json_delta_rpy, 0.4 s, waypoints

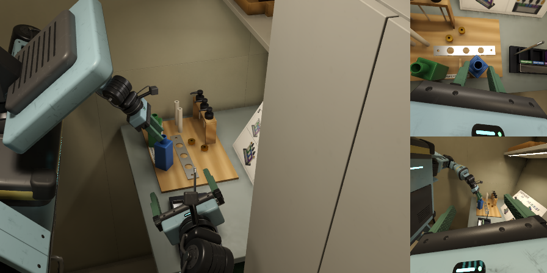R 370 -91 409, -8 99 -7, 94 10 34, 110. L 366 444 154, 58 -7 -81, -11 -99 0, 40. Base. Camera 282 -795 1081, 15 78 -60, 98 -17 2

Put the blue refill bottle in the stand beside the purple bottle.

{"right": {"position": {"x": -0.1, "y": 0.0, "z": 0.8}, "rotation": {"roll": -0.1, "pitch": 0.2, "yaw": 0.0}}, "left": {"position": {"x": 10.9, "y": -0.6, "z": -21.0}, "rotation": {"roll": 0.1, "pitch": -0.1, "yaw": 0.3}, "grip": 0.36}, "base": {"forward": -0.1, "left": 0.2, "turn_left": 0.0}}
